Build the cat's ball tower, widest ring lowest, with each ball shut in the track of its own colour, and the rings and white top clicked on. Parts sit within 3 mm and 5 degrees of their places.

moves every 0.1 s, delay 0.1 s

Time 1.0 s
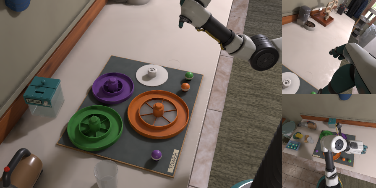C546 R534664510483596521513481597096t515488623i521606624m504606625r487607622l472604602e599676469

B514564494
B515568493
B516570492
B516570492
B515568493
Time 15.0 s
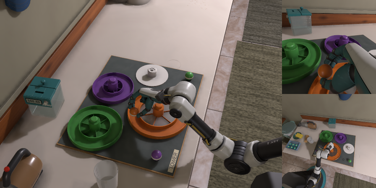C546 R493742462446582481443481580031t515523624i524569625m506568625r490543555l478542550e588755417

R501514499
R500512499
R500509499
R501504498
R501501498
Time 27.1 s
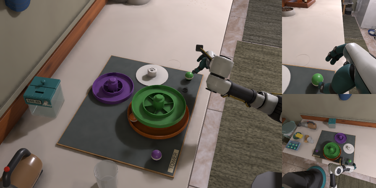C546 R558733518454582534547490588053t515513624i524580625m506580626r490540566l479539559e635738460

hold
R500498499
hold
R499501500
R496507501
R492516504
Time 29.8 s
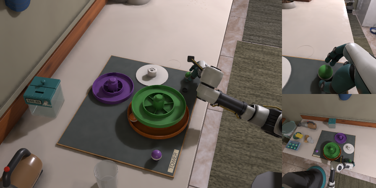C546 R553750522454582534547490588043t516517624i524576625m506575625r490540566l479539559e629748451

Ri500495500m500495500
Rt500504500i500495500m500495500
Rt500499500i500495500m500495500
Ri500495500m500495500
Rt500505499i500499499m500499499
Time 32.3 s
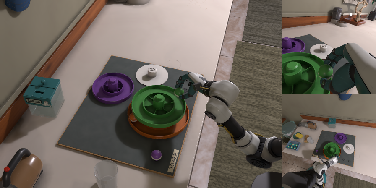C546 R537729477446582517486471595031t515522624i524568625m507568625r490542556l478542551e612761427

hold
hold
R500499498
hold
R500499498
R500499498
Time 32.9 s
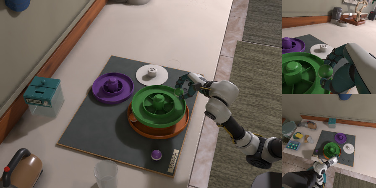C546 R537730477445582517487471595031t515522624i524568625m507568625r490542556l478542551e612761427

hold
hold
R500503499
R500509498
R500513498
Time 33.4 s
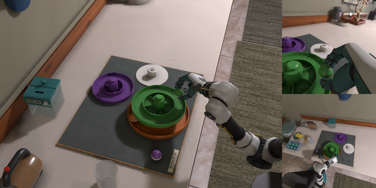C546 R536731477446582517486471595031t515522624i524568625m507568625r490542556l478542551e612761426

R501513498
R501511499
R501508499
R500504498
hold
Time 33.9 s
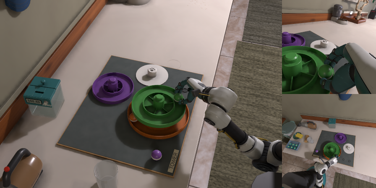C546 R537737477445582517487471595031t515522624i524568625m507568625r490542556l478542551e617764424

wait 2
Rt501508499i499495499m500496499
Rt500499500i500499500m500499500
Rt500498500i500502500m500502500
Rt500496500i500504500m500504500
Rt500494500i500508500m500508500r500499502l500499501
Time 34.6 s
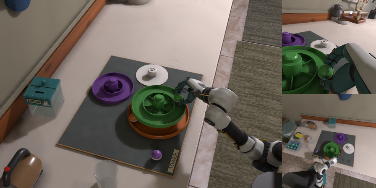C546 R537737476445582517487471595034t515521624i524570626m507569625r490542556l478542551e617764424

Ri499508500m500507500r500497503l501497503
Rt500498500i500504500r500499506l500499504
Rr500499504l500499503
R501492497r500500503l500501504
R501482492r500500502l501499504
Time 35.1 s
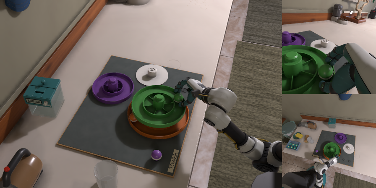C546 R537737476445582517487471595047t515516624i524578625m507578625r490540561l478540555e617764423

R498470493r500500502l501499504
R491461498498500501500r500500502
R478463508496500501500r500500502
R463474518494500502500r500500502
R453487524494500502500
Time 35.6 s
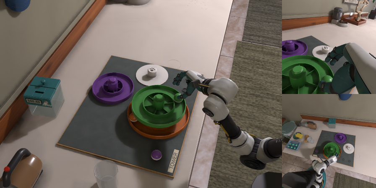C546 R533724476444582515487474596046t515516624i524577625m507578625r490540564l479539559e603759426

R448494526494501503500
R447497526493501503500
R447498526493501503500
R447498526494500503500
R447499526494500504500
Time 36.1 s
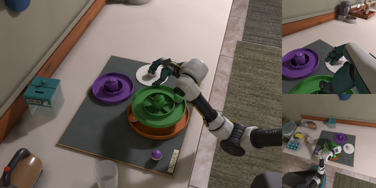C546 R508721489442581505488485598046t515516624i524577625m507578625r490540566l479539559e584745432

R447499526494501504500
R449499525494501503500
R453501523495501503500
R459506520495501503500
R466512517496501503500
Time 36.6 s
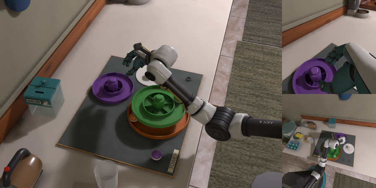C546 R482722502439579497489495599046t515516624i524577625m507578625r490540566l479539559e569726435

R478515510497501502500
R489517504
R497511500
R500504499
hold
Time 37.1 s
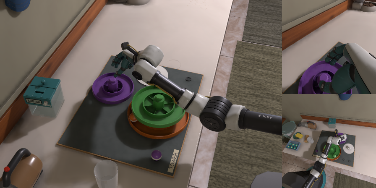C546 R471729507437577493490500599046t515516624i524577625m507578625r490540566l479539559e564716435

R501499498500500501500
hold
hold
R500505499t500494500i499505500m500505500
R498513498
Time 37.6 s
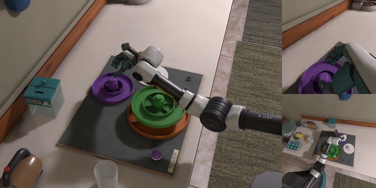C546 R471729507436577493490500599046t515516624i524577625m507578625r490540566l479539559e565716435

R497523498t500495500
R496527498i500502500
R496527498
R496522498
R497517498
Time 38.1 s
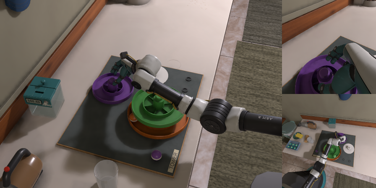C546 R470739507436577493490500599057t515511624i523582626m507582625r490540566l479539559e565718434

R499512498
R500506498
hold
R501498498
hold
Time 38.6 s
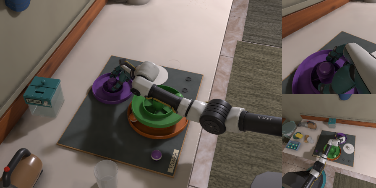C546 R468747507436577493490500599057t515511624i523583626m507582625r490540566l479539559e564718434

hold
hold
hold
R502497498
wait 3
Rt500506500i500495500m500495500
hold
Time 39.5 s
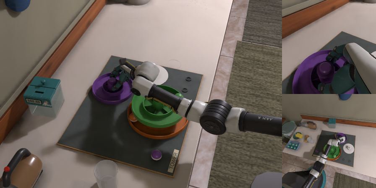C546 R468746506436577493490500599057t515511624i523583626m507582625r490540566l479539559e564718434

Ri500495500
Rt500504500i500495500m500495500
Rt500504500i500495500m500495500
Ri500495500
Rt500504500i500495500m500495500
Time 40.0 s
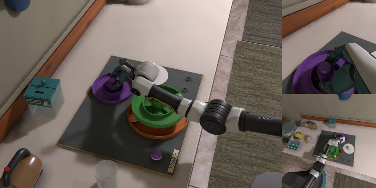C546 R468746506436577493490500599042t515518624i523575626m507575625r490540566l479539559e564718434

Rt501507499i500496499m500497499
Rt502524494i499488497m499489496r500501498l500501498
Rt504539486i498481494m499483493r500500497l501500497
R501493498t505543483i498478493m499480492l501500497
R502486498t505543483i497477493m499479492r500500497l501500497
R503473498i497476493r500500497
R505462496500501500500l500500498
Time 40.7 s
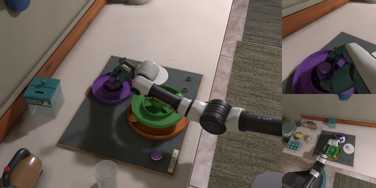C546 R468745506436577493490500599036t515521624i524572625m506572624r490540562l479539556e564718434

R509452492t505543482r500500497l500500498
R515449487500502500500
R522451482500503500500i498477493m500480493r500501497l500501498
R529458476500504500500
R536467471500504499500
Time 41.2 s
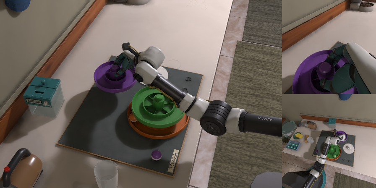C546 R474724502436576495493500600036t515521624i523572625m506571624r491540558l479540553e565720433

R541477467500504499500r499501499l500501499
R544485465500504500500
R545493464500505500500
R546497464500505500500r500501499l500501499
R546499463500504499500
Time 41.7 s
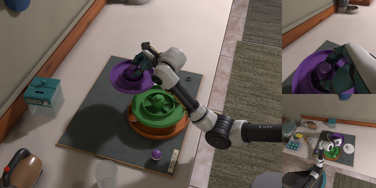C546 R493713488435576501501499600036t515521624i524572625m506571625r490541557l478541552e571734428

R545499465500504499500
R541501467499504499500
R533504473499503499500
R522507481
R512507490500501500500
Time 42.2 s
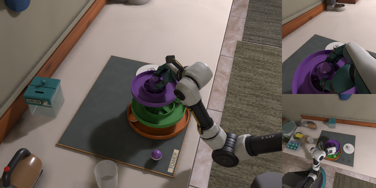C546 R514714472436577505508500600036t515521624i524572625m506571625r490542556l478542551e576745417

R505504495
R502500498500500500500
hold
hold
R500503498499500499500
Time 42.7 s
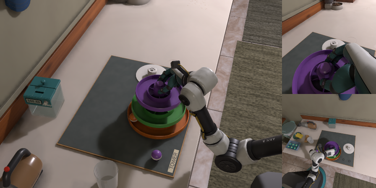C546 R517717470436577506509500600036t515521624i524572625m506571625r490542556l478542551e578748415

R500508497499500498500
R500510498
R500509498
R501509498
R501511498
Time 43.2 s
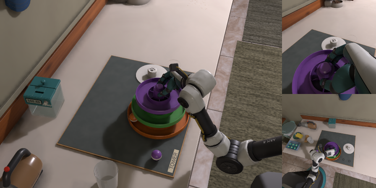C546 R517721470437578505509501600036t515521624i524572625m506571625r490542556l478542551e580750414

R501512499
R500517499
R500517499
R499514499
R498506499
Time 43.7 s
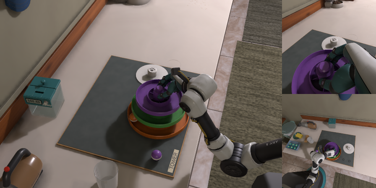C546 R517723470435576506508499600036t517521624i525572625m507572625r490542556l478542551e583752414

R498499499
R499496499
R499494499
R500494499
hold
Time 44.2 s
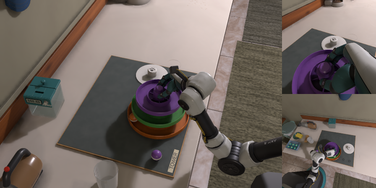C546 R517722470437578505508501600036t515521624i524572625m506571625r490542556l478542551e581751414

hold
R501497498t503523494i499488498m500489497
R501498499t501500500i500499500m500499500
Rt500498500i500502500m500502500
R500497499t500496500i500504500m500504500
R500490498t500491500i500510500m500510500r500499502l500499501
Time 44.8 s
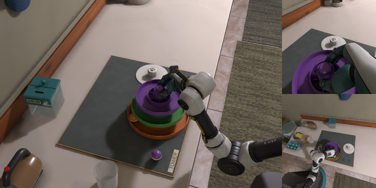C546 R517722470437578505509501600040t515518624i524573626m506573625r490542556l478542551e581751414

R500481497500499500500m500509500r500497503l500500503
R499470493501495500500t500496500i500503500m500504500r500499506l500499503
R498465489503489501500t500501500r500499504l501498506
R497471487504485501500r500500503
R496483487504483501500r500500502l500500503
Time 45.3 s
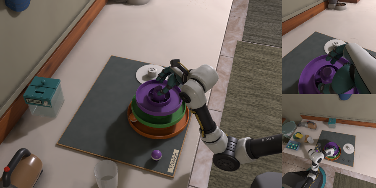C546 R516712468437577502502499600055t515511624i524581626m506581625r490540561l478541555e575745416

R495491486504481501500t500501500r500500502l500500502
R495495483504481501500r500500502
R495497481504481501500r500500502l501499502
R494497479504481502500r500500502
R495498478505481502500
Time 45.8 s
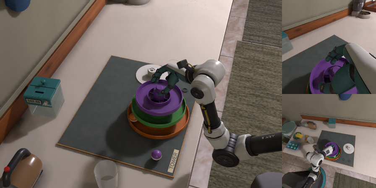C546 R514708460437577488472492596053t515513624i524580626m506581625r490540564l478539559e576745419

R496498477504481502500
R498498477504481501500
R499498476504481501500
R501499476504481501500
R502499474504481502500
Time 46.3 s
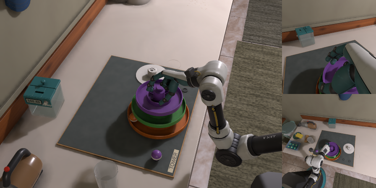C546 R512708449442577474443485581053t515513624i524580626m506581625r490540565l479539560e580747421

R504498474504481502500
R504498473504481501500
R505500474504481501500
R505502475504481501500
R505507477504481502500
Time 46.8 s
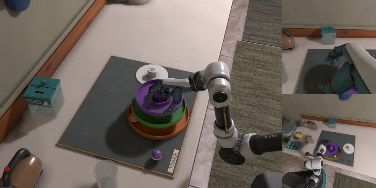C546 R514708436451578462421478557053t515513624i524580626m506581625r490540566l479539560e584749424

R505512479504481502500
R505522481504481501500
R504530483504482501500
R502539486504483501500
R501542490503485501500
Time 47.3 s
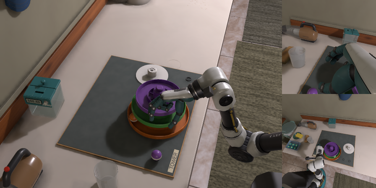C546 R516715427462580454408473529053t515513624i524580626m506581625r490540566l479539560e596754429

R501536495502489501500
R501525498501493501500
R500512498
R500503498
R500499498
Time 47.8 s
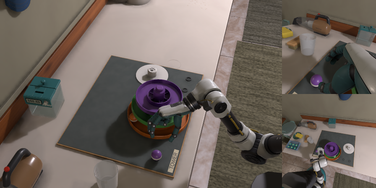C546 R517733424470582451405471509053t515513624i524580626m506581625r490540566l479539560e607759430

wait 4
R500499499
hold
hold
hold
R499505495
R497512492
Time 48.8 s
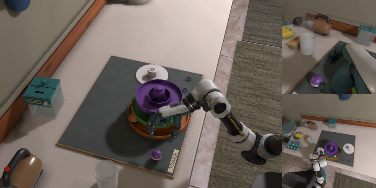C546 R517733424470582451405471510053t515513624i524580626m506581625r490540566l479539560e607759430

R494521488
R492525486
R494525488
R496522491
R498517494
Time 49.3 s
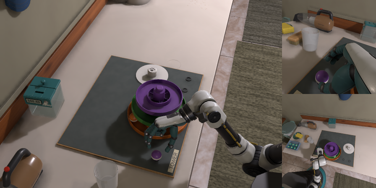C546 R514743420470582450405471510053t515513624i524580626m506581625r490540566l479539560e607763417

R499514495
R499508497
hold
hold
hold
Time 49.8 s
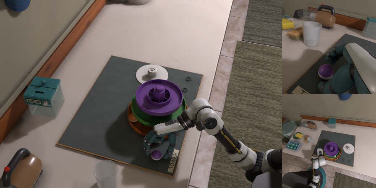C546 R513750418470582451405471510053t515513624i524580626m506581625r490540566l479539560e608765412

Rt500505500i500495500m500495500
hold
Rt500505500i500495500m500495500
Rt500504500i500494500m500495500
Rt500504500i500494500m500495500
Rt500504500i500494500m500495500
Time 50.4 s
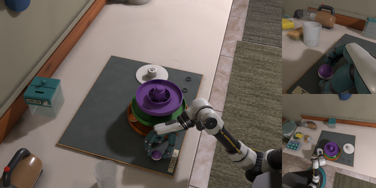C546 R513750418470582451405471510040t515519625i524573626m506574625r490540566l479539560e608765412

Rt500504500i500493500m500495500
Rt500499500i500496500m500495500
Ri500499500m500495500
Rt500506499i499495499m500499499
Rt501514497i499493498m500497498r500501498l500500498
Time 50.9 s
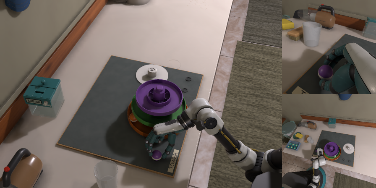C546 R513750418470582451405471510034t515519625i524569626m506568626r490540566l479539560e608765413

Rt501516497i499492498m500496498r500500497
R501494498t501514498i499492498l501500497
R501485499501502500500t501513498i499491498m500494499r500500497
R501472500501505500500t502514497m500494498r500500497l501501497
R501459500500508500500
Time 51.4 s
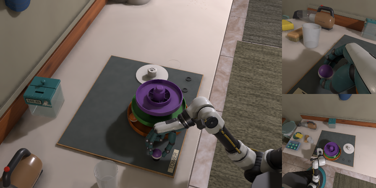C546 R513746418469582452405471511032t515521625i524568626m506568625r490540562l479539557e607765412

R502447503500510500500r500500497l500500498
R505442507500512500500t502515497i498491498l500500498
R507447511500515500500t502517496i498490497m500494498r500501497l500500498
R508457514500518500500t502519496i498489497m500493498l500501498
R508468517500520500500l500501498
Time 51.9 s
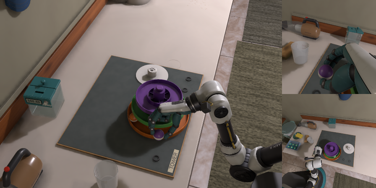C546 R515722423460582459409471531031t515522624i524568626m506568625r490540558l479540553e593759412

R509478519500520500500r499501499
R510486522501520500500l500501499
R511492525501521499500
R511497526501521499500r500502499l500501499
R511499527501520500500
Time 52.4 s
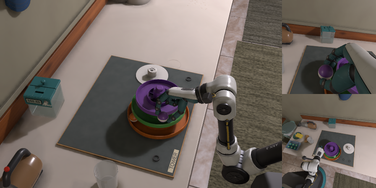C546 R519714435448582475426471560031t515522624i524568626m507568625r490541557l478541551e584754408

R511500528501520500500
R512499530500520500500
R513499533500521500500
R515499538501521499500
R515499540501521499500
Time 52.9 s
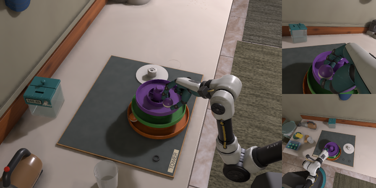C546 R524714451443582494451471582031t515522624i524568626m507568625r490543556l478542551e585755410

R515498542501521500500
R514499538500520500500
R513500532500519500500
R510503523500515500500
R507506516501510500500
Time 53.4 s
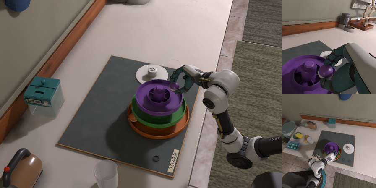C546 R531715471444582513480472594031t515522624i524568626m507568625r490543556l478542551e591755423

R504507510
hold
R501500500
hold
hold
R501503498
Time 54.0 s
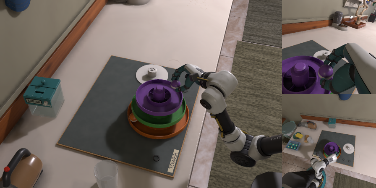C546 R532718475445582517486471595031t515522624i524568626m507568625r490543556l478542551e596756425

R501509499
R501513499
R501514499
R501512498
R501509498
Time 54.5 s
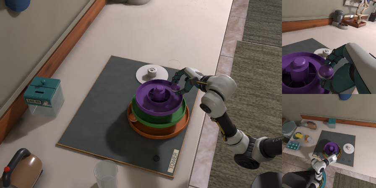C546 R532723475445582517486471595031t515522624i524568626m507568625r490543556l478542551e600758424

R500504498
hold
hold
Rt501509499i499494499m500496499
Rt500499500i500499500m500499500
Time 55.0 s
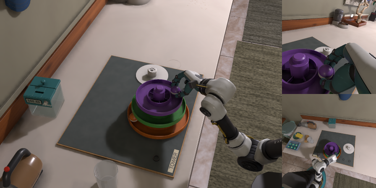C546 R533725475445582517486471595031t515522624i524568626m507568625r490543556l478542551e602760423

Rt500498500i500502500m500502500
Rt500496500i500504500m500504500
Rt500493500i500511500m500510500r500499502l500499501
Ri500509499r500497503l501497503
Rt500498500i500505499m500505500r500499505l500499504
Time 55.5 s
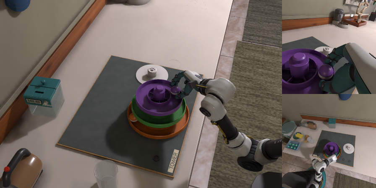C546 R532726475445582517486471595045t515516625i524576626m507575625r490542557l478541551e602760423

Rt500501500r500499503l500499503
R501492496i500499500r500500502l501499506
R502482492r500501504
R500473496499500500500r500500504
R496468507498500501500
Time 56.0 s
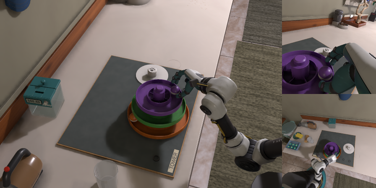C546 R533722474445582517486471595047t515516625i524577625m507578625r490541563l479539559e600759423

R492473525496499501500
R489483540494498502500r500499501
R487492549492497502500
R485496551492497503500r500499501
R484497551493498503500r500500501
